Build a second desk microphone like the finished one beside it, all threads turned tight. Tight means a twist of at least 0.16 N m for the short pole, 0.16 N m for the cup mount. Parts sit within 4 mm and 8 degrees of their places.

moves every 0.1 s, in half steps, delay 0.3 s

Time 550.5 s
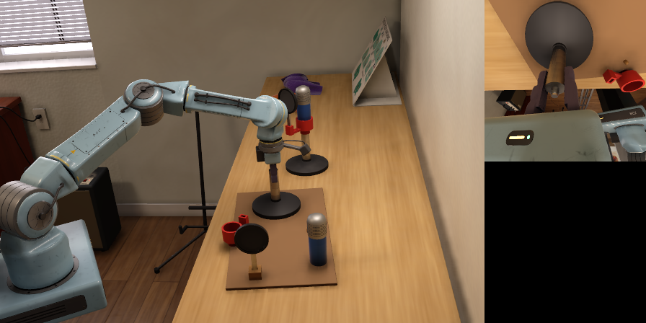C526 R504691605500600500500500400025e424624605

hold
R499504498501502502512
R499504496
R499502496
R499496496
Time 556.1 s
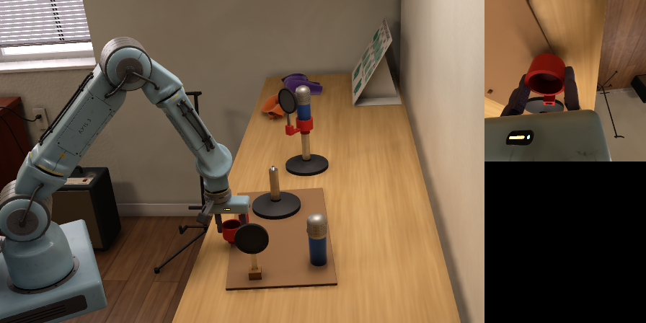C526 R468704567500600500401500515052e430583550

R500488500e492494496
R500496500e497498500
hold
hold
R507490507500492500500
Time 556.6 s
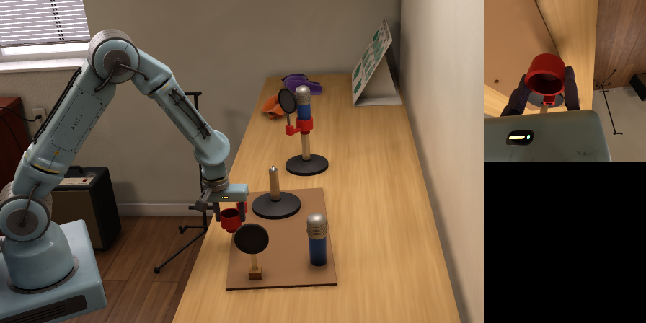C526 R468696567500600500401500515052e425578549

R516476516500480500500
R531458530499464498500
R544440545500448500500
R555432557500434500500
R563432561500426500500
R562442564500424500500
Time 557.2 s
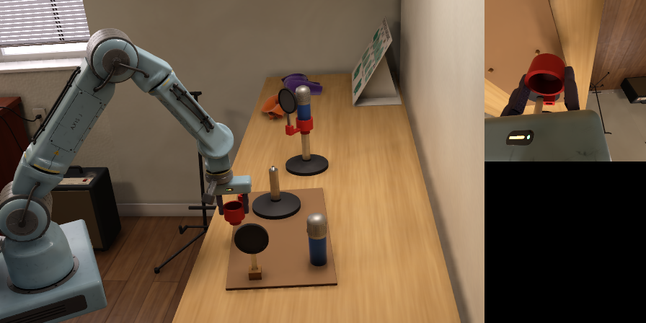C526 R471691571500600500400500500052e424577548

R562452564500424500500
R563462566500424500500
R561476562500426500500
R557486557503430500500
R550494550503438500500
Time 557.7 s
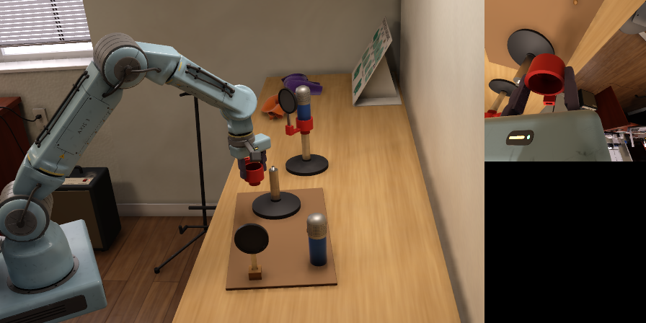C526 R487675587500600499422499438052e429581549

R534498535500458500500
R522500524500472500500
R510500510
R504500502502496499500
hold
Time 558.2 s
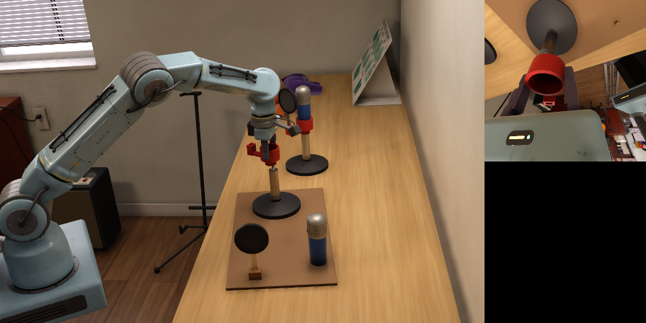C526 R501671601499600499469499405052e440594555

hold
hold
R500502500
R499506498
R499510498
R500510497
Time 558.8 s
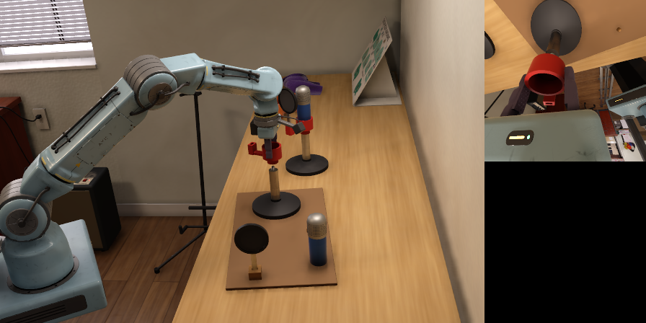C526 R503671602499600500474500403052e441596555

R500510500
R500510500
R500512500
R500512500
R500508500
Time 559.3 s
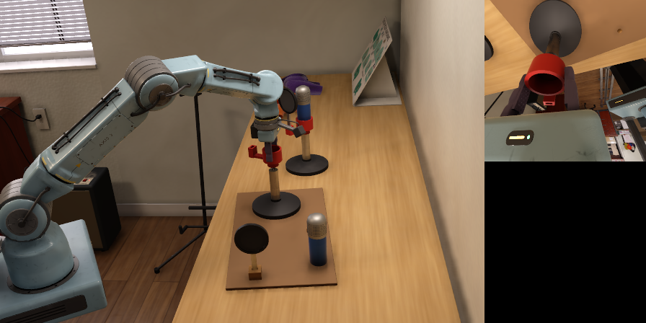C526 R503674602499600500474500403052e441597555

R500506500
R500500500
R500500500500500500500
hold
hold
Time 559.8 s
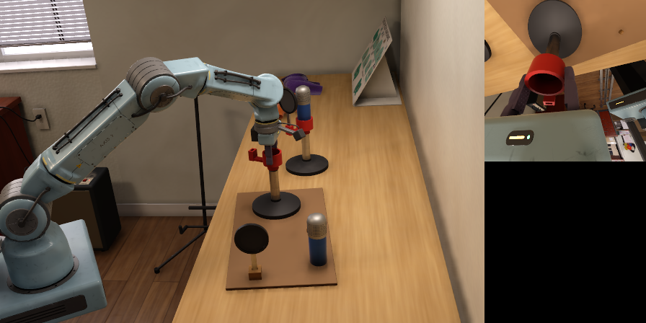C526 R503676602499600500474500403052e442598555

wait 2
R497500500500516500500
R492500503500536500500
R487500506500562500500
R484500509501586502500
R483500514500598500500
R485500518500602500500
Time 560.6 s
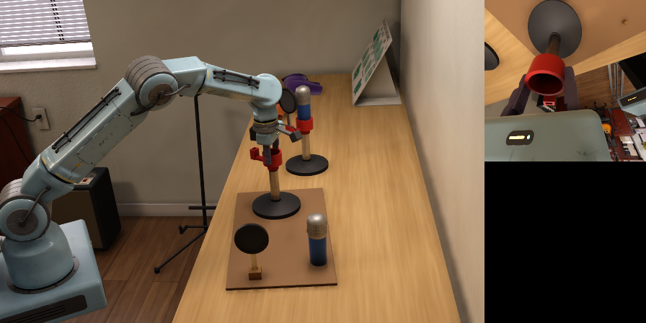C526 R501676603499600500457499410052e441597556

R491500521501604502500
R494500523501610502500
R499500523501608502500
R503500522501608502500
R509500523501612502500
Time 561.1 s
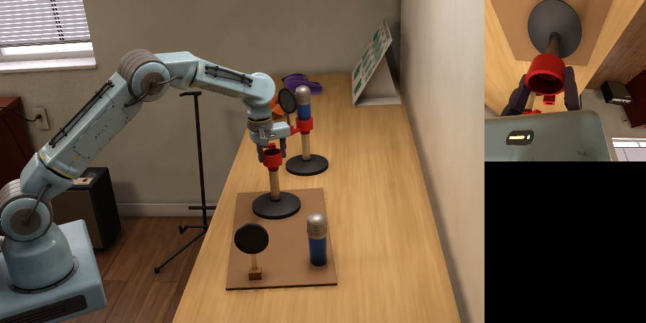C526 R498676607500600501402500482052e436594563

R512500521501614502500
R517500517501616502500
R521500512501616502500
R523500508501616502500
R524500503501616502500
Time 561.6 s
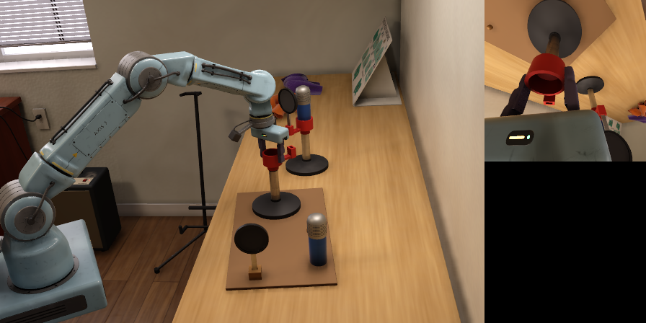C526 R500676614501600500433500574052e433597574

R525500497503614500500
R524500493503614500500
R521500488503614500500
R519500482503616500500
R515502480503614500500
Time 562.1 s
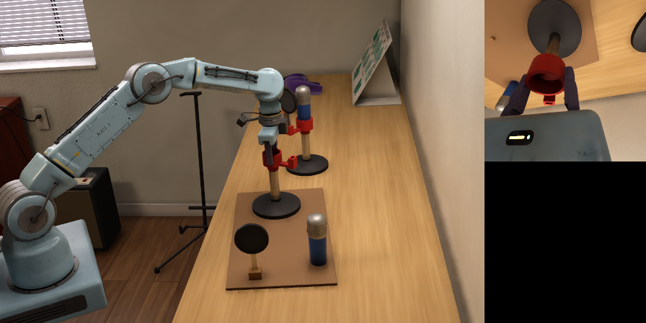C526 R507676615501600499534500594052e433604582

R510502476503616500500
R504502475502616499500
R500502476502614499500
R494502475500614500500
R489502478500612500500
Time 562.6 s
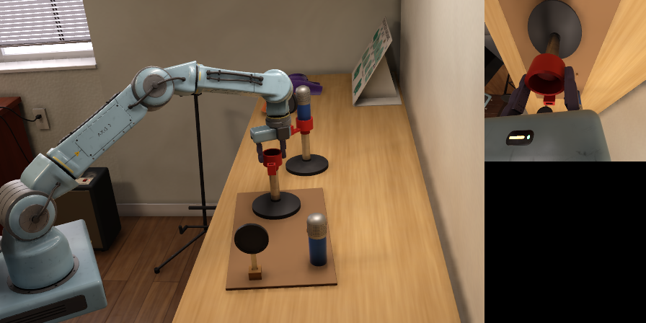C526 R511676609500600499599500514052e434610585

R483502480500616500500
R480502482500616500500
R478502489501612502500e472508537
R477502494501608502500e473514538
R480502497500588503500
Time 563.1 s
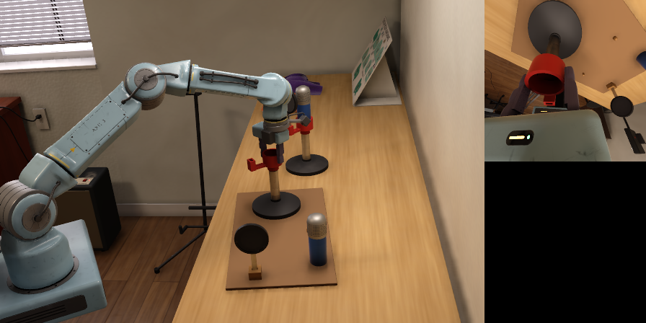C526 R508676603500600499560499420052e430609590

R486502500501564502500
R493502500501536502500
R497502500501514502500
hold
hold
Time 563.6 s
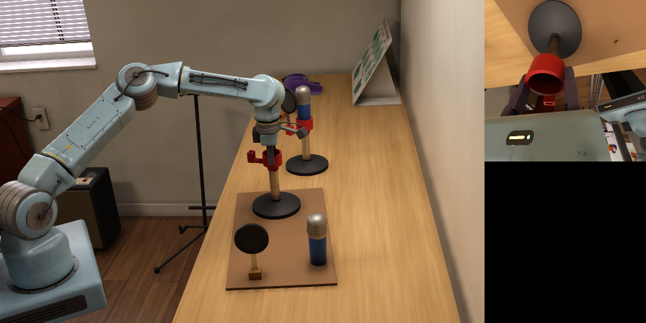C526 R503676602500600499484499401052e423611599

R500502497501500502510
R499502496501498502500
R504502492500484500500
R508500494500464500500
R517500500500434500500
R525498504502406499500
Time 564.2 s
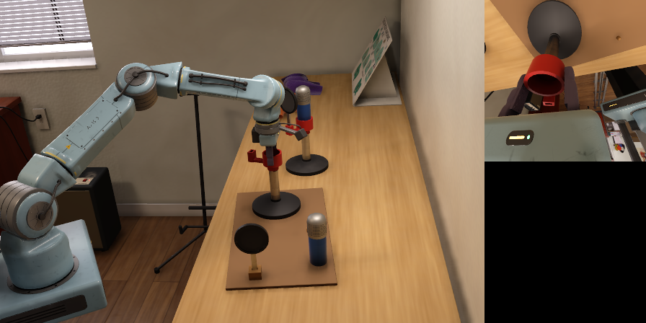C526 R503676602499600500482499402060e423612599

R529498509500388497500
R526500513500384497500
R522500521500382500500
R518498526500384500500
R511500529500384500500
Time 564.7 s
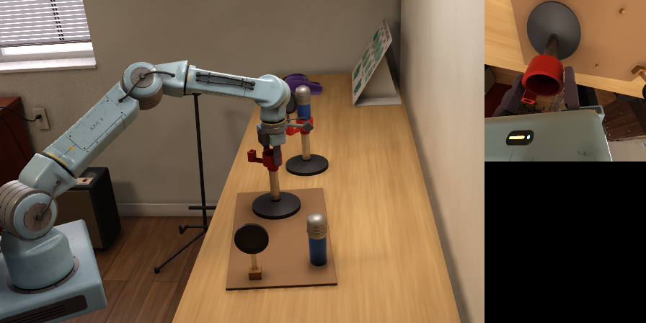C526 R508676602500600500547499412063e428609592

R505500531500382500500
R497500531502382499500
R491500529502382499500
R482500527500382500500
R480500524499382498500
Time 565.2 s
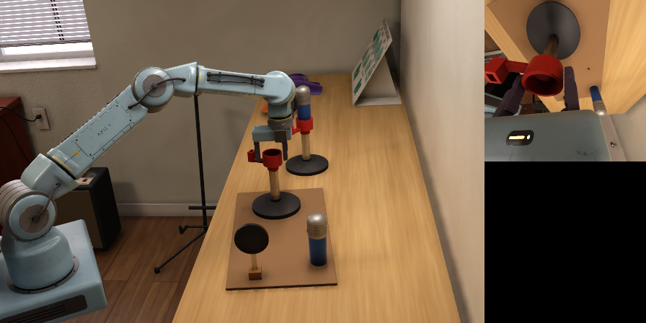C526 R512676609500600500600500502063e435611586

R475500517499384498500
R472498512500384500500
R469500505500384500500
R470500499500384500500
R470500492499382498500
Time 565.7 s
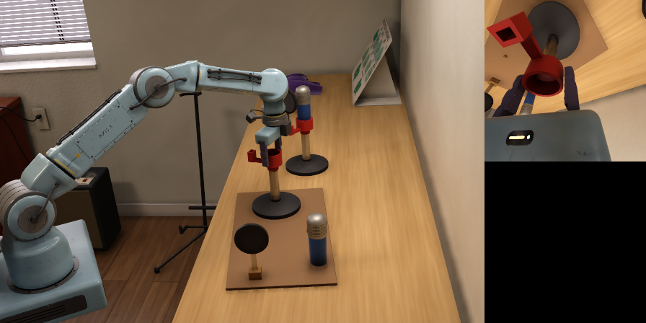C526 R508676615500600500542499591063e435607582

R472500485499382498500
R476498480500382500500
R481498477500384500500
R488500472500384500500
R494500470502386499500
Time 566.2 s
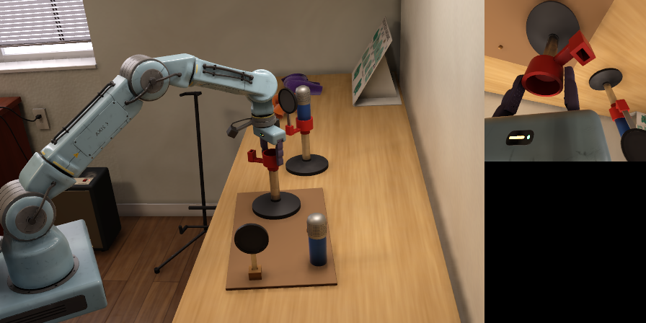C526 R500676614500600500439500579063e433598576

R499500471500392500500
R505500472500394500500
R510500476500396500500
R516500477500398500500
R521500481500398500500
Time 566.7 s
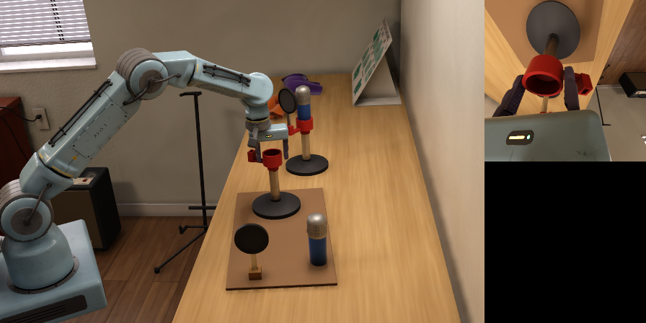C526 R497676607500600500401500485063e435593564

R523500484502400499500
R522502489502408499500
R518500497500432500500
R511500502500456500478
R505500504500478500500
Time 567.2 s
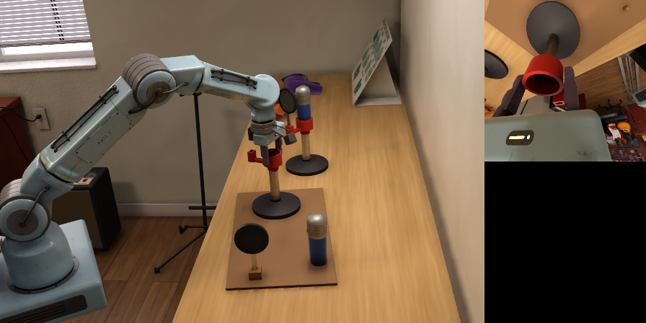C526 R501676602500600500456499410063e440596555

R501500502500498500500
R495500503500520500500
R490500502500542500500
R485502506500570500500
R481502508500594500500
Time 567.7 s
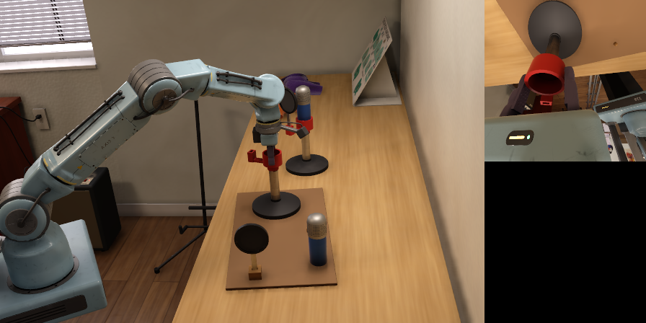C526 R504676602500600500490500400053e443599554

R480502514500604500500
R484502516501604502500
R488502521501606502500
R492502523501606502500
R497502524501606502500
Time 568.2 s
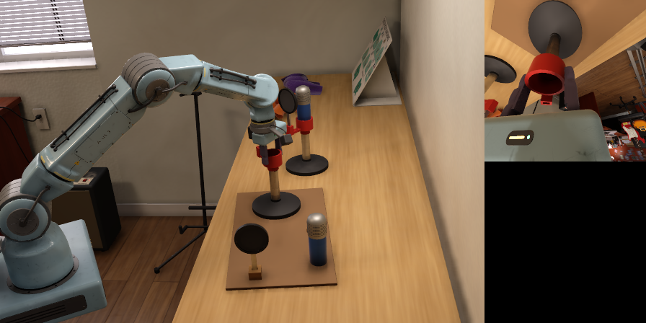C526 R500676604500600500430500428053e439595559

R502502523501608502500
R506502523501612502500
R511502522501614502500
R517502520501616502500
R520502515501616502500
